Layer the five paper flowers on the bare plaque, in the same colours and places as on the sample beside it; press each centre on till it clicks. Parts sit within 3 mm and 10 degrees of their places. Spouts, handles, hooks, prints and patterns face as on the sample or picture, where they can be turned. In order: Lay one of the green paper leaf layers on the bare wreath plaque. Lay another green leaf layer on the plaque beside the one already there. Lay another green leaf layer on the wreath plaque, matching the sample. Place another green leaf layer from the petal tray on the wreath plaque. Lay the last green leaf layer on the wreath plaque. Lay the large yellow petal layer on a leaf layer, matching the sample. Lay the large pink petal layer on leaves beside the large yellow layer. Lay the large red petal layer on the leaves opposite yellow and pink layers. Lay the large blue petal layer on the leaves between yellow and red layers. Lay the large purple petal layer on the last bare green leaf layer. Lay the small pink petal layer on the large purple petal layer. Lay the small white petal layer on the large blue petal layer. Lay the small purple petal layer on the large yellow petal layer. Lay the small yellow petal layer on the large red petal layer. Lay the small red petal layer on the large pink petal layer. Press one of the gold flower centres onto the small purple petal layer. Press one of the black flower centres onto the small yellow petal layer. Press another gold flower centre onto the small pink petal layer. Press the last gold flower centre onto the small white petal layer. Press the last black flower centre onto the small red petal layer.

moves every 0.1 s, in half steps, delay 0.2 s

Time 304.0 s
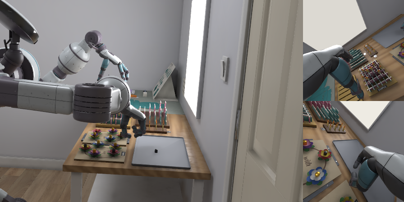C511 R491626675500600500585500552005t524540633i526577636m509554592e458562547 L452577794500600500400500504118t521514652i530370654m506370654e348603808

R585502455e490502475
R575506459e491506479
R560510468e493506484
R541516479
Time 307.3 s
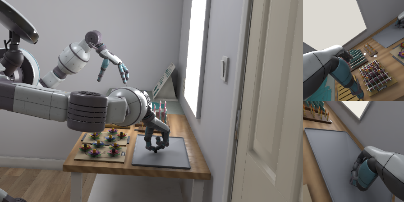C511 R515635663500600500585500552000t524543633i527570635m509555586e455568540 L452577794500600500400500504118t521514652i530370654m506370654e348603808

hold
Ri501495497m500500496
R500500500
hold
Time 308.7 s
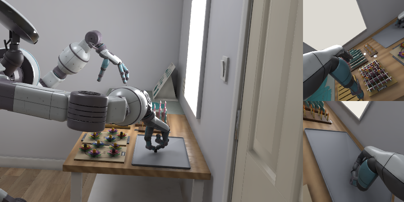C511 R515634663500600500585500552000t524543633i527570635m509556579e455568540 L452577794500600500400500504118t521514652i530370654m506370654e348603808

R483452511e502470504
R462462528e505478512
R441476544e509484521
R424492557e514494533
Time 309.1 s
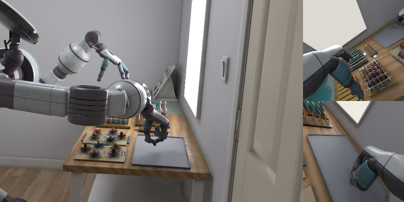C511 R513626664500600500585500552000t524543633i527570635m509556579e455563540 L452577794500600501400500504118t521514652i530370654m506370654e348603808

R418496563e516496539
R412502567e519498549
R410500567e519498553
R410502567e518500557
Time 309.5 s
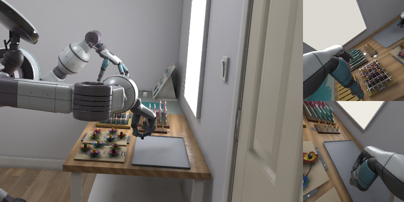C511 R498624676500600500585499552000t524543633i527570635m509556579e458561546 L452577794500600501400500504118t521514652i530370654m506370654e348603808

R412498567e518498563
R412500565e518498567
R412502565e517500573
R412500567e515500581
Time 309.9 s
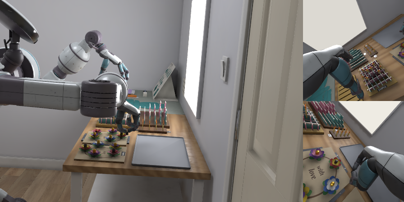C511 R480623689500600500585499552000t524543633i527570635m509556579e461561558 L452577794500600501400500504118t521514652i530370654m506370654e348602808

R412500567e513500587
R412498567e511500587
R412502565e509502589
R420502559e505502584
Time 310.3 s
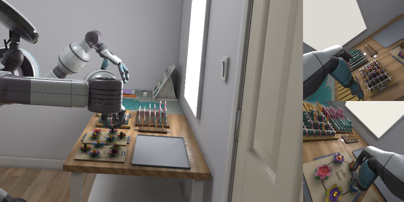C511 R462623703500600500585500552000t524543633i527570635m509556579e465561573 L452577794500600501400500504118t521514652i530370654m506370654e348602808

R433504550e501502574
R454506535
R471510520
R485512509
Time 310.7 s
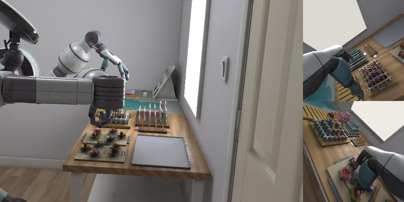C511 R447624714500600500585500552000t524543633i527570635m509556579e466561590 L452577794500600501400500504118t521514652i530370654m506370654e348603808

R494510504
hold
R500502500
R500502500
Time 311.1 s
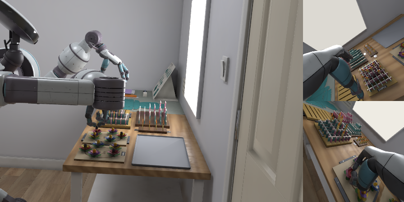C511 R444626716500600500585500552000t524543633i527570635m509556579e466563595 L453577794500600501400500504118t521514652i530370654m506370654e348603808

hold
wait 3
R500500502
R500502502
R500504502
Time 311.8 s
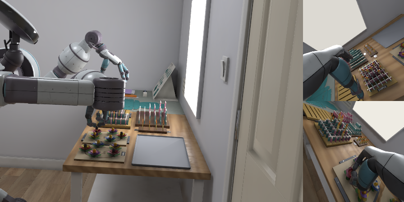C511 R444626716500600500585500552000t524543633i527570635m509556579e466563595 L452577794500600500400500504118t521514652i530370654m506370654e348603808

R500504500
R500504500
R500504500
R500504500
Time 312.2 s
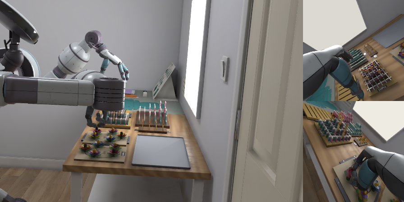C511 R444627717500600500585500552000t524543633i527570635m509556579e466563595 L452577794500600500400500504118t521514652i530370654m506370654e348603808

R500504500
R500506500
hold
hold
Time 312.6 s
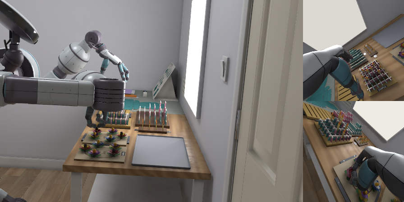C511 R444628717500600500585500552000t524543633i527570635m509556579e466564595 L452577794500600500400500504118t521514652i530370654m506370654e348603808

hold
Rt501506497i501493496
R500504500t501509496i502491495
R500506500
R500508500t501510496i502490495
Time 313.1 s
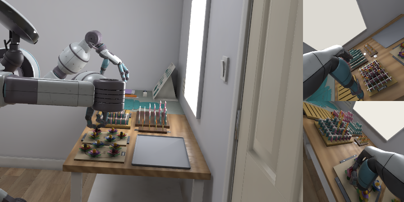C511 R444628717500600500585500552000t524543633i527570635m509556579e466564595 L452577794500600500400500504118t521514652i530370654m506370654e348603808

R500508500
R500512500
R500514500
R500518500
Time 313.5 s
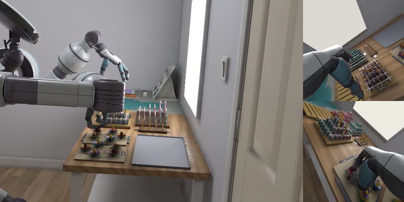C511 R444629716500600500585500552000t524543633i527570635m509556579e466565595 L452577794500600501400500504118t521514652i530370654m506370654e348603808

R500522500e500504502
R502502502500500500500
R500498500
hold
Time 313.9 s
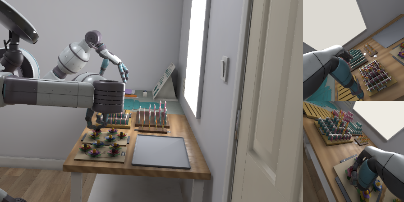C511 R444630716500600501585499552000t523543633i527570635m509556579e466565595 L452577794500600501400500504118t521514652i530370654m506370654e348603808

Rt502511495
hold
hold
Rt502510495i502491495
Rt501505498i501496498
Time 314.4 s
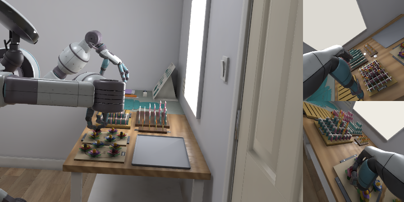C511 R444629716500600501585499552000t523543634i528570636m509556579e466565595 L452577794500600501400500504118t521514652i530370654m506370654e348603808

R502500500t499500500i499500500
Rt500499500i500501500
R502498500i500501500
R502488500t500498500i500502500
R502476500t500498500i500502500
R500464500t500495500i499507500m500499503
R500462498t501493500i499509500m500499508
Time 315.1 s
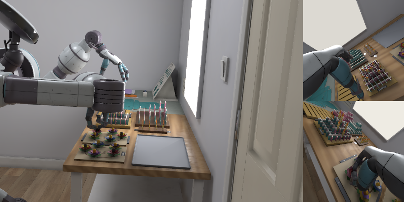C511 R445629717500600501585499552001t523542634i527571636m509556579e466564595 L452577794500600500400500504118t521514652i530370654m506370654e348603808

R502470496t501491500i498511500m500498509
R509478491t500490500i498511500m500499509
R515480481t500489500i498511500m500500506
R524474471t499489504i498510502m500501504
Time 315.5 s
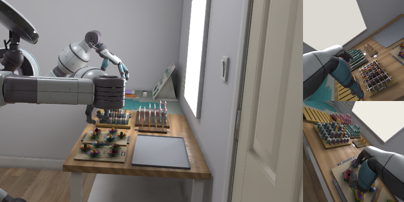C511 R445622716500600501585499552011t524535634i526580636m509554586e466561594 L452577794500600500400500504118t521514652i530370654m506370654e348603808

R532470462t497489510i498510508
R537468456i498508508
R541470450t498498504e496478436
R545470447t500500501
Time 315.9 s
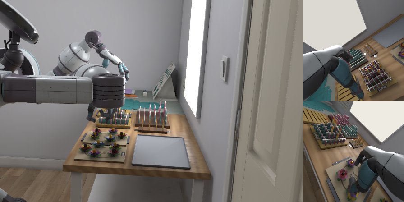C511 R449617711500600501585499552032t523521639i524594639m509554592e466559587 L452577794500600500400500504118t521514652i530370654m506370654e348603808

R548472441i500500501
R552474437t502499500
R556478433t501499500m500500501e485490421
R558480431e481484421
